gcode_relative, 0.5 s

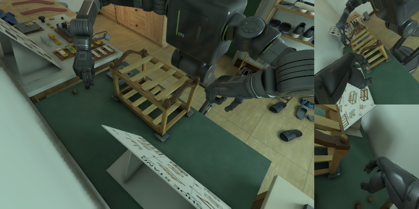R 484 -223 126, -1 0 -100, 68 73 0, 35, tips 15 22 124, 23 72 125, 6 72 125, -10 40 66, -22 39 59. L 318 306 274, -9 0 -100, 2 100 0, 36, tips 15 -21 124, 24 -72 126, 7 -72 125, -10 -40 66, -21 -39 60. Base. Camera 712 376 635, -51 -42 -75, -69 72 7

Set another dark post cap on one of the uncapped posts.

T1 G91 G1 X-2.4 Y-80.9 Z-53.4 A0.2 B0.2 C-12.8 S34.8
T2 G91 G1 X-0.2 Y-0.4 Z0.2 A0.0 B0.0 C0.0 S35.4
